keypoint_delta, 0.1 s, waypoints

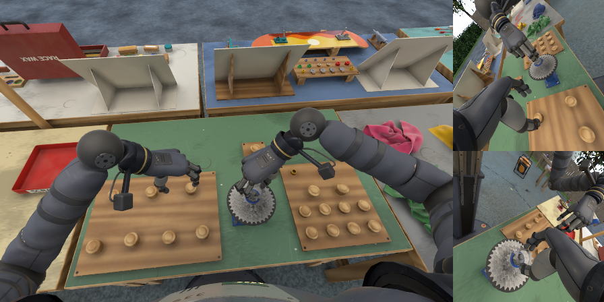R 81 519 238, -2 100 -1, -91 -3 -41, 34, tips 15 24 124, 24 71 125, 6 74 126, -10 43 56, -22 42 51. L -123 495 236, 0 100 0, -93 0 -36, 60, tips 15 -9 124, 24 -84 125, 6 -84 125, -10 -41 66, -21 -39 60. Base. Head -5 55. Camera 719, 0 82 57, 100 0 0

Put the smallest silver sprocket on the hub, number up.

R498521499486501494512501506t501515496i499493498m500491498r500499501l500500500 L500500500497500498505500501t500500500i500500500m500500500l500500500 B500500500 E504498
